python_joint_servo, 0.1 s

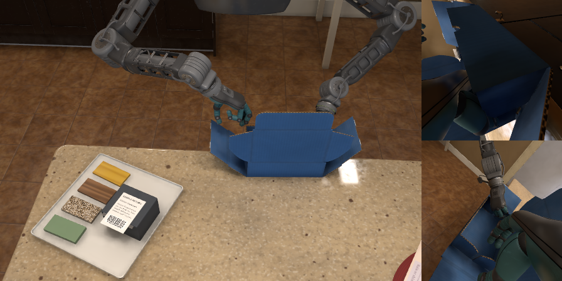R joints 53 32 -59 106 78 -73 -34, 460 -13 162, 7 -2 -100, -7 100 -2, 52, tips 15 13 124, 24 80 125, 6 80 125, -10 40 66. L joints -6 61 -32 121 -7 -24 -17, 491 265 52, 82 30 -48, -28 95 11, 0, tips 13 -39 124, 26 -51 124, 6 -50 125, -10 -43 56. Torso joints 484. Base. Camera 1453 26 1150, -67 -7 -74, -8 100 -2
right.servo_j([0.922, 0.567, -1.036, 1.849, 1.365, -1.279, -0.602])
right.gripper.move(0.052)
right.move_thumb(0.015, 0.013, 0.124)
right.move_index(0.024, 0.080, 0.125)
right.move_middle(0.006, 0.080, 0.125)
right.move_ring(-0.010, 0.040, 0.066)
left.servo_j([-0.102, 1.068, -0.562, 2.112, -0.130, -0.423, -0.305])
left.gripper.move(0.000)
left.move_thumb(0.013, -0.039, 0.124)
left.move_index(0.026, -0.051, 0.124)
left.move_middle(0.006, -0.050, 0.125)
left.move_ring(-0.010, -0.043, 0.056)
torso.move(0.484)
base.move(0.000, 0.000, 0.000)

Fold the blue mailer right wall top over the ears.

right.servo_j([0.854, 0.714, -0.928, 1.875, 1.508, -1.241, -0.771])
right.move_ring(-0.010, 0.041, 0.066)
left.servo_j([-0.121, 1.055, -0.552, 2.098, -0.159, -0.411, -0.302])
left.move_thumb(0.021, -0.078, 0.101)
left.move_index(0.020, -0.037, 0.117)
left.move_middle(0.004, -0.030, 0.111)
